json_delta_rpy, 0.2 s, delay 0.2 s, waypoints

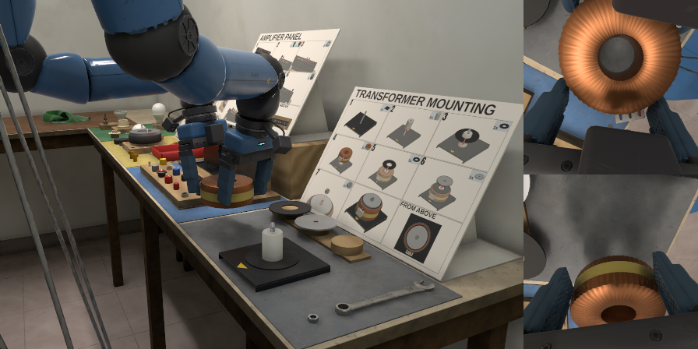R 428 120 87, -7 22 -97, -96 -29 0, 84. L 402 207 87, 5 -22 -97, -96 -29 1, 84. Base. Camera 37 -652 350, 47 84 -26, 87 -49 -1

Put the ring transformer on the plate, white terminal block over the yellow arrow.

{"right": {"position": {"x": 8.4, "y": -28.0, "z": 32.9}, "rotation": {"roll": 2.7, "pitch": 1.3, "yaw": 16.5}, "grip": 0.84}, "left": {"position": {"x": -8.9, "y": -48.5, "z": 34.1}, "rotation": {"roll": -0.1, "pitch": -0.2, "yaw": 16.3}, "grip": 0.84}, "base": {"forward": 0.1, "left": -0.2, "turn_left": 0.0}}
